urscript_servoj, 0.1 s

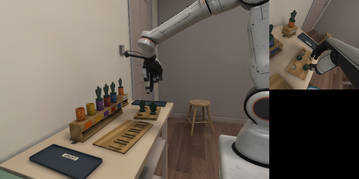R joints 11 2 109 -59 69 67, 553 -213 926, 2 0 -100, 20 -98 0, 29, tips 21 41 177, 34 91 178, 9 91 177, -14 57 94, -30 56 85. Torso joints 356. Base. Camera 227 621 1103, 44 -88 -19, -90 -44 -4
servoj([0.1956, 0.0364, 1.9038, -1.0284, 1.2039, 1.1656])
rq_move(202)
set_thumb([0.021, 0.041, 0.177])
set_index([0.034, 0.091, 0.178])
set_middle([0.009, 0.091, 0.177])
set_ring([-0.014, 0.057, 0.094])
set_little([-0.030, 0.056, 0.085])
set_torso([0.356])
set_base([0.000, 0.000, 0.0000])

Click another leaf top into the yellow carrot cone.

servoj([0.1977, 0.0593, 1.9274, -1.0724, 1.2679, 1.2768])
rq_move(201)
set_base([0.000, 0.000, 0.0001])
